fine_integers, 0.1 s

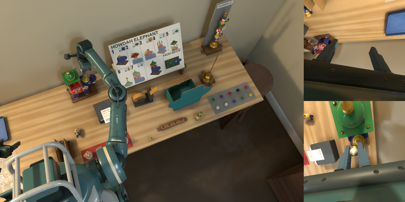R 621 -263 1009, -1 28 -96, 100 -2 -2, 17. L 402 210 1005, 48 -32 -82, 56 83 0, 76. Base. Camera -172 -271 2325, 32 -18 -93, -45 -89 2
62087,-26274,100881,-20841,-20348,-2830,1652,40167,21007,100525,7451,24363,-2341,7567,0,0,0

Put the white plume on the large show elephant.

63052,-26588,97195,-20975,-20330,-2884,866,40150,20987,100537,7454,24361,-2351,7567,1,-1,0
